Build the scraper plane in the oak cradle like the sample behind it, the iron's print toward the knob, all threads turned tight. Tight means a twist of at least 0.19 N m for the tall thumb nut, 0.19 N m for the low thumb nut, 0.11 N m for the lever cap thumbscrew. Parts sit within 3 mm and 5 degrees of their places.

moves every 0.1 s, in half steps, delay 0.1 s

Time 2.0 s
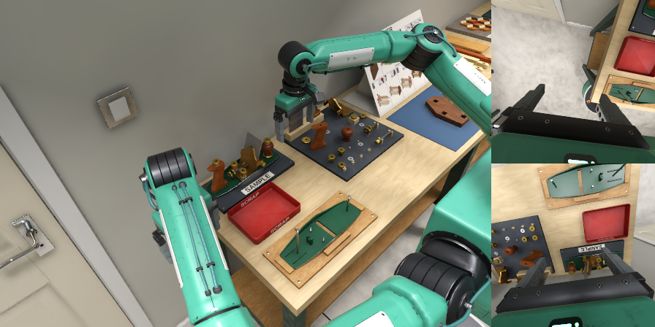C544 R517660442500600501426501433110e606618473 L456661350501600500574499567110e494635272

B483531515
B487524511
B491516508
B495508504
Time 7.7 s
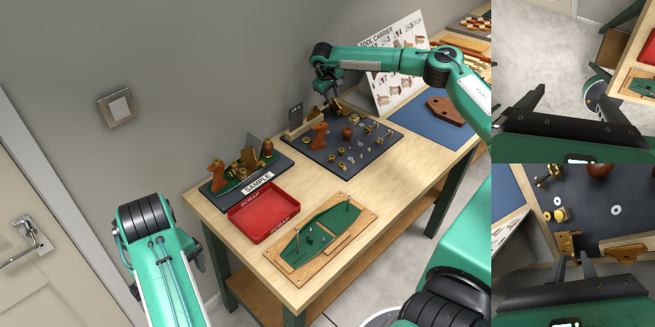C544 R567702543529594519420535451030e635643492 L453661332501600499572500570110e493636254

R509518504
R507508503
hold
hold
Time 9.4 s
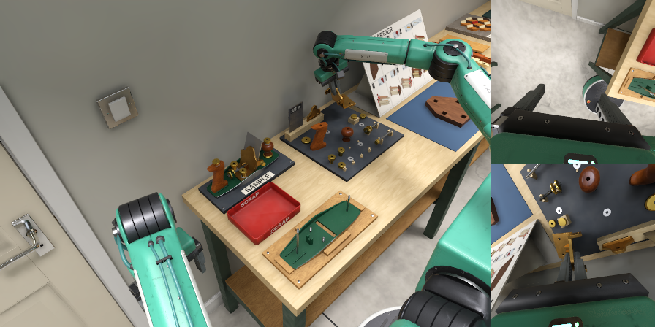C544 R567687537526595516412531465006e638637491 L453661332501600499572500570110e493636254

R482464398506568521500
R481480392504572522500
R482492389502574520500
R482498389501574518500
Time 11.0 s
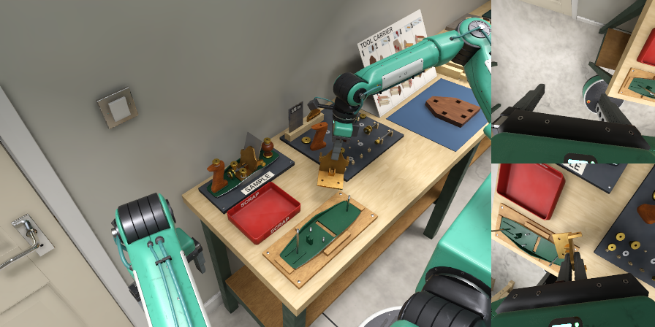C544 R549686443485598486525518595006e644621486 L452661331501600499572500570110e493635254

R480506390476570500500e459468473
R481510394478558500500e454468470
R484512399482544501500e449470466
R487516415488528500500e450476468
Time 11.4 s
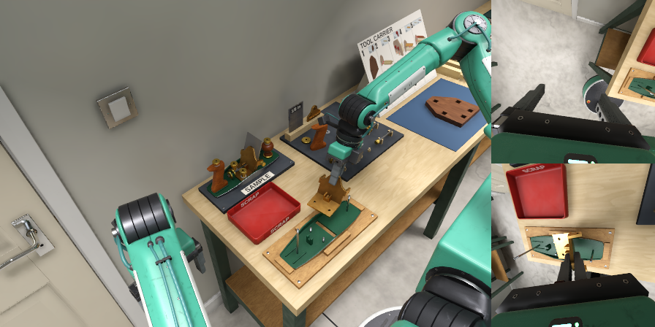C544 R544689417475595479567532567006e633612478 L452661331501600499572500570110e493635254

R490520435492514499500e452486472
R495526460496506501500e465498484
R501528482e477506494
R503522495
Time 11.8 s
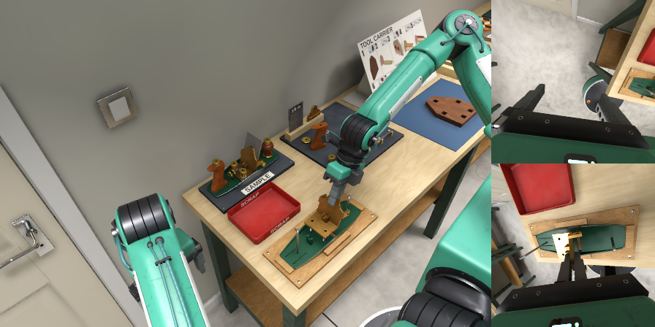C544 R542694407474594478571534561006e627609473 L452661331501600499572500570110e493635254

R504514499
R502504500
hold
hold
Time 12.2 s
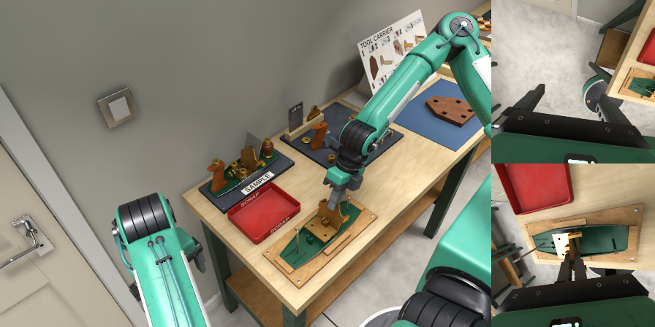C544 R542697407474594478571534561006e625610473 L452661332501600499572500570110e493635254

R504496499498500502500
hold
hold
hold
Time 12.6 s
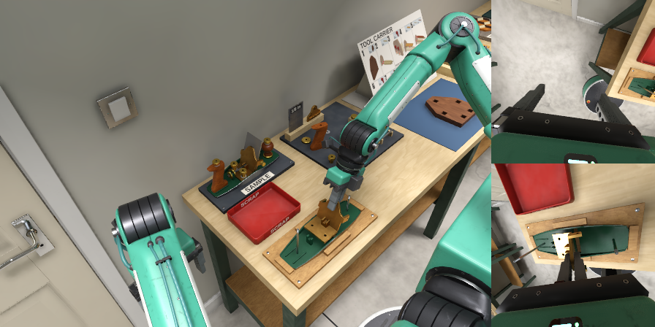C544 R542697407474594478571534561006e625611474 L452661331501600499572500570110e493635254

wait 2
R500498500
R498500502500500502500
R498504502
R500508500
R502514498
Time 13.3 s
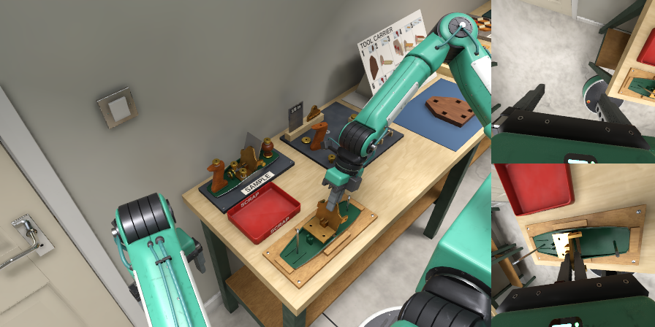C544 R541699407474594478571534561006e624611473 L452661332501600499572500570110e493635254

R504518499
R504516499
R504512499
R504510499
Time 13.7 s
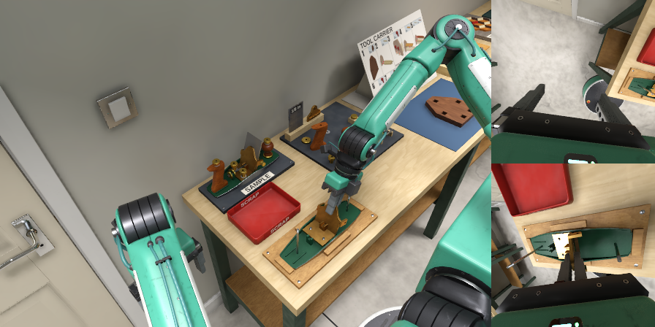C544 R541702407473594477571535561006e623612474 L453661332501600499572500570110e493635254

hold
hold
hold
R502504500
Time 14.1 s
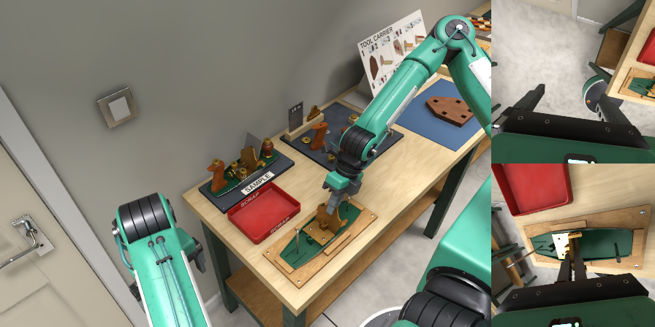C544 R541702407472593477570536561006e623613474 L453661332501600499572500570110e493635254

R502500500
hold
R502500502
R502500502
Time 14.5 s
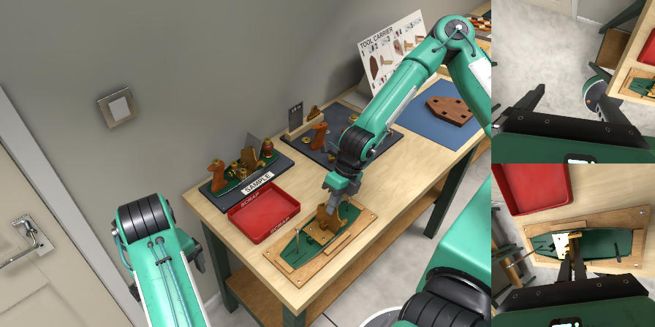C544 R541702407473594477570535561006e623613474 L452661331501600499572500570110e493635254

R500500500502502500500
hold
R500500498
R499500496
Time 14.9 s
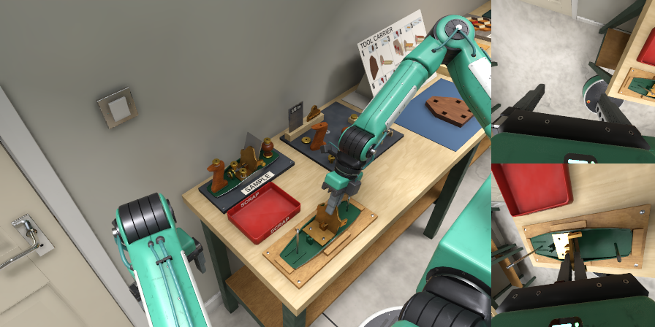C544 R541702407473594478571535561006e622612474 L453661331501600499572500570110e493635254

R501500496
R503502495
R506502497
R508502499
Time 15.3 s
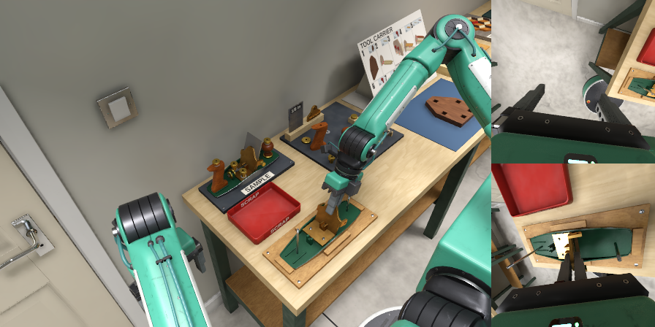C544 R541702407473594478571535561006e623612473 L452661332501600499572500570110e493635254

hold
R504498501
R503494504
R501494506
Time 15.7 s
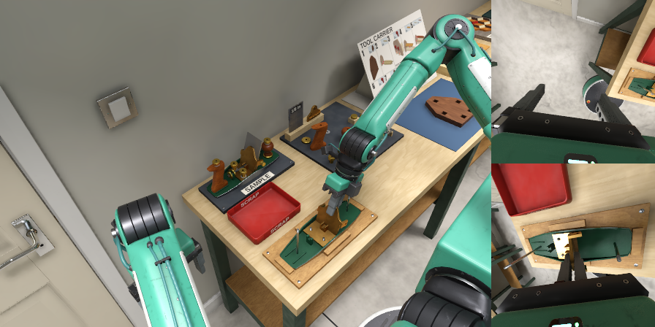C544 R542703407473594478571534561006e622612473 L452661331501600499572499570110e493635254

R501494504
hold
R502496498
R502498498
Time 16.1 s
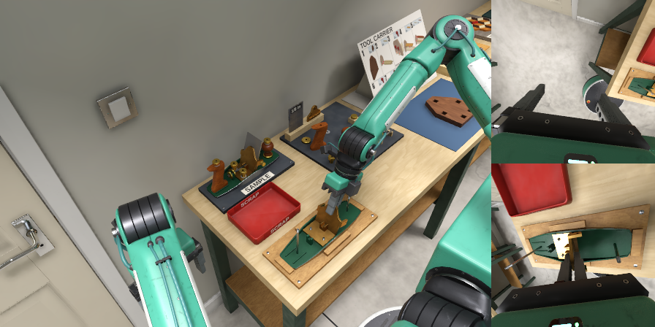C544 R541702407473594478571534561006e623612474 L452661331501600499572500570110e493635254

R502500500
R502502500
R502502500
hold
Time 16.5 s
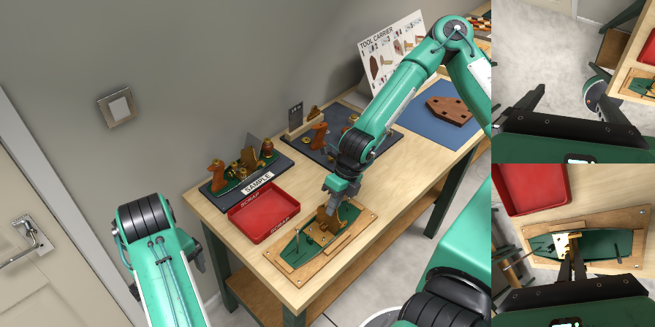C544 R541703407473594478571534561006e622612473 L452661332501600499572500570110e493635254

hold
R504500499500500500518
hold
hold
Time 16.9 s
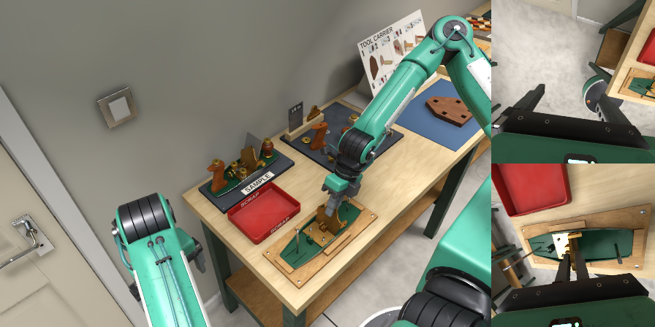C544 R541704407473594478571534561024e622613473 L452661331501600499572500570110e493635254

hold
R504494501
R507482505
R512464508
R518448511
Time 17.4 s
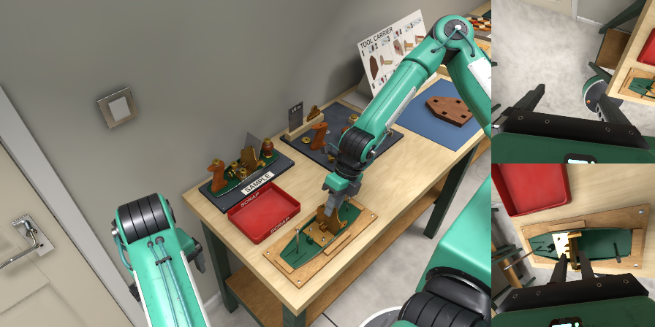C544 R542701408473594478571534561024e625611474 L452661331501600499572500570110e493635254

R519442527502496500500
R517446552504490499500
R515458574510478500520e549514526
R513470593514464499500e543522527
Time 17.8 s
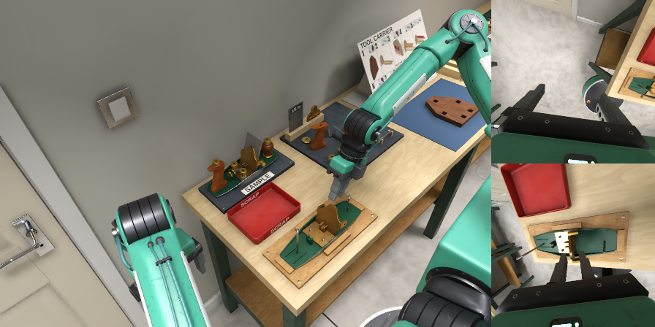C544 R545691414474594479569533564024e633611477 L453661331501600500572500570110e493635254

R510478602518456499500
R507484606520454498500
R507490606520452496500
R507494606517452495500
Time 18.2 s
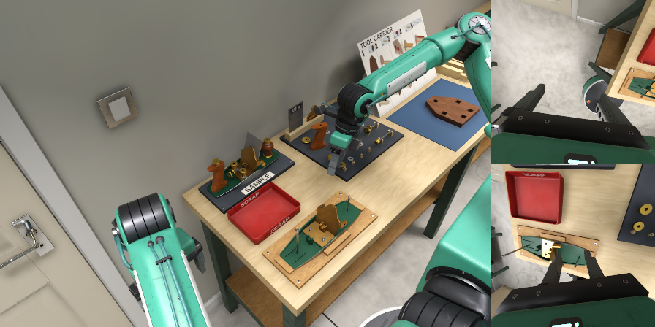C544 R546686436480597484546523585044e642616483 L452661332501600499572500570110e493635254

R505494607517452495500
R505496609515450495500
R505496607515450495500e499518508
R505498609515450493500e495514505
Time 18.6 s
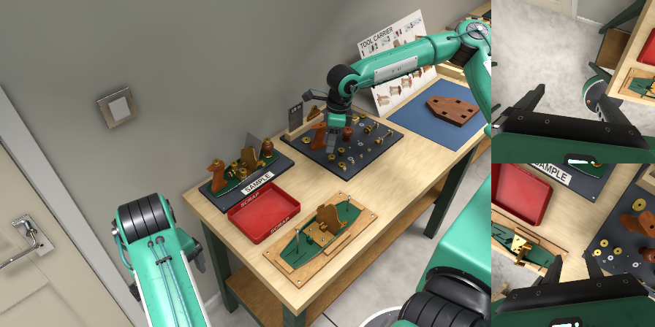C544 R547685462490599491508510599044e644624487 L452661331501600499572500570110e493635254

R505498607513452494500e489516506
R504502603511454492500
R503506595509462492500
R502510581507474495500
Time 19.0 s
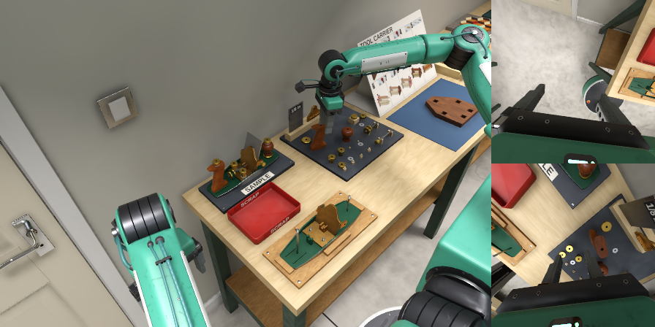C544 R547685483497600497477502597044e643627488 L452661331501600500572500570110e493635254

R502514559504484499500
R502520536
R503522518502498500500
R503516506
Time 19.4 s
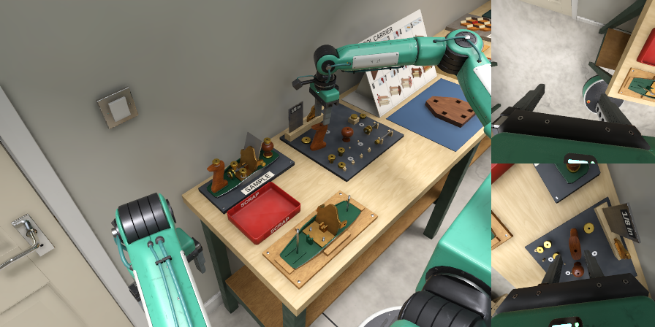C544 R547688497500600500464500593044e642630489 L452661332501600499572500570110e493635254

R502510500
R502504500
hold
hold
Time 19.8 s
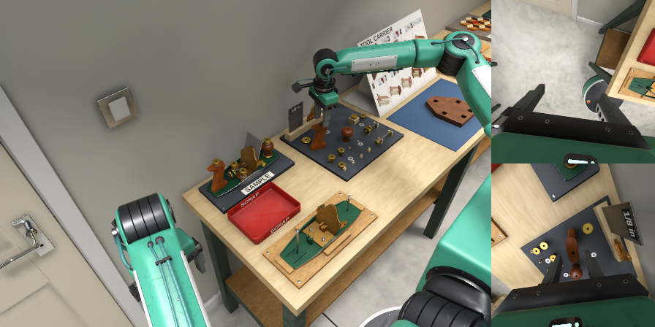C544 R547691497500600500464500593044e641632490 L452661331501600499572500570110e493635254

R502508500
R500520498
R502526498
R502528500
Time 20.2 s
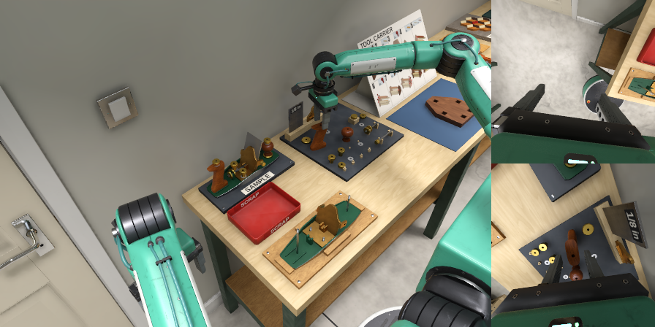C544 R547695497500600500464500593044e641633490 L452661332501600499572500570110e493635254

R502528502500502502500
R502528500e496508501
R504520499
R502512500
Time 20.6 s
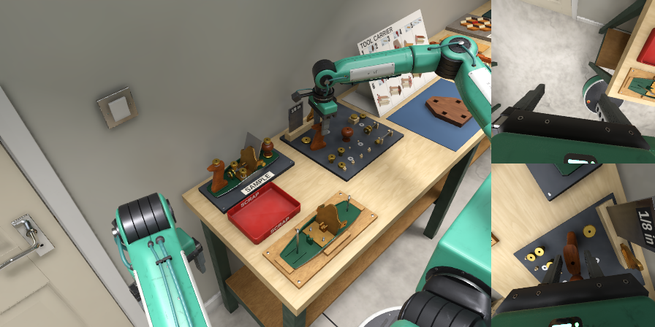C544 R547700497500600500465499594044e641635491 L453661332501600499572500570110e493636254

hold
hold
R504498499500500500460
R504498499500500500460
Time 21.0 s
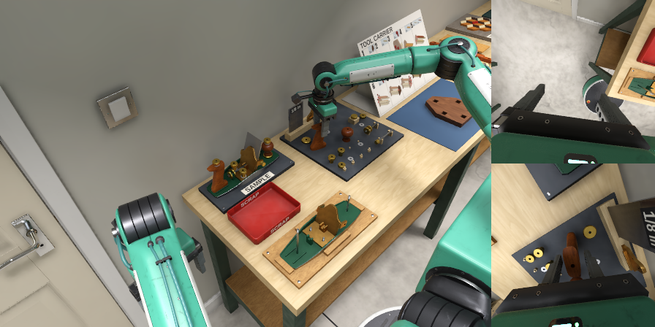C544 R547702497500600500465499593044e641635491 L452661332501600499572500570110e493636254

R502498500500500500460
R502498500500500500476
hold
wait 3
R504486499
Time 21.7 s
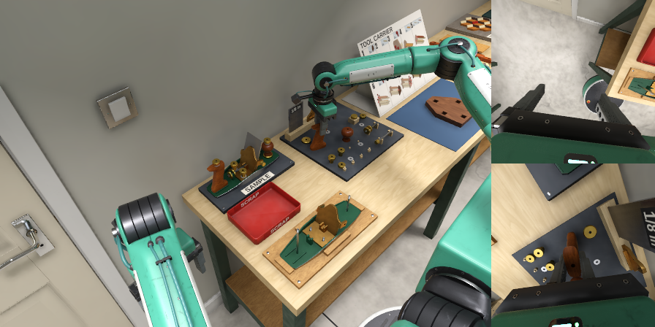C544 R547702497500600500465500593024e640635491 L452661332501600499572500570110e493636254

R504470497
R498452480500498500500
R491442459
R484442434500496500500
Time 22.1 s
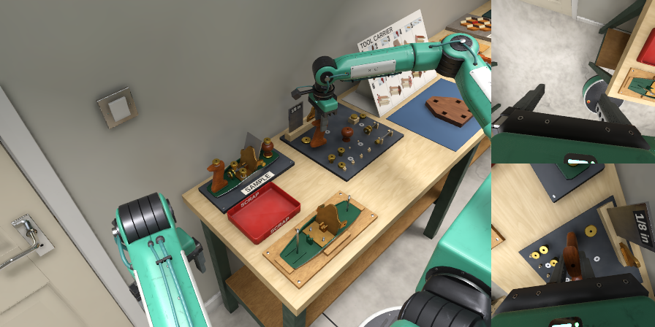C544 R546695494500600500464500593024e641633490 L453661332501600499572500570110e493636254

R479450414500494500500
R477458405500492500500e468468479
R474464403500490500500e463468476
R474468401498488500500
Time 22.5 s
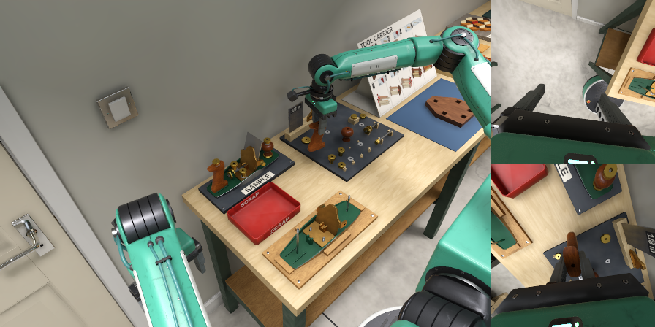C544 R541684476500600501459499591024e636626486 L452661331501600499572500570110e493635254

R476474401498490500500
R474474401500490500500
R474474399500490500500
R474474399500490502500e451476464
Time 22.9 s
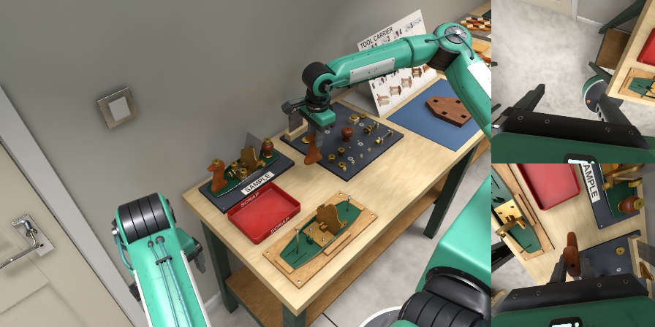C544 R534678451500600501451499587024e624620479 L452661332501600499572500570110e493635254

R476476401498490502500e451476462
R476474401498490500500
R476476401500490500500
R474476401500490500500
